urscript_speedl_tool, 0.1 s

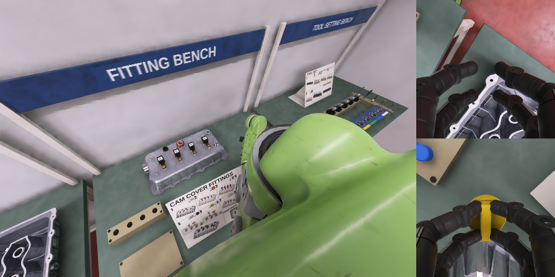R 223 710 450, 1 100 0, -33 0 -94, 6, tips 18 -10 146, 18 12 146, -18 10 146, -18 -11 146. L -461 647 -282, 0 100 0, -46 0 -89, 16, tips 18 16 147, 18 -16 147, -18 -16 147, -18 17 147. Base. Head -38 52. Camera 814, 0 78 62, 100 0 0

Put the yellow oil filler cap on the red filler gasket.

speedl(in_tool([-0.230, -0.011, -0.037, 0.04, 0.00, -0.86]), a=5) # right
rq_move(255) # right
set_thumb([0.000, 0.000, 0.000]) # right
set_index([0.000, 0.000, 0.000]) # right
set_middle([0.000, 0.000, 0.000]) # right
set_ring([0.000, 0.000, 0.000]) # right
speedl(in_tool([0.000, 0.000, 0.000, 0.00, 0.00, 0.00]), a=5) # left
rq_move(221) # left
set_thumb([0.000, 0.000, 0.000]) # left
set_index([0.000, 0.000, 0.000]) # left
set_middle([0.000, 0.000, 0.000]) # left
set_ring([0.000, 0.000, 0.000]) # left
set_base([0.000, 0.000, 0.00])
set_head([0.00, 0.00])
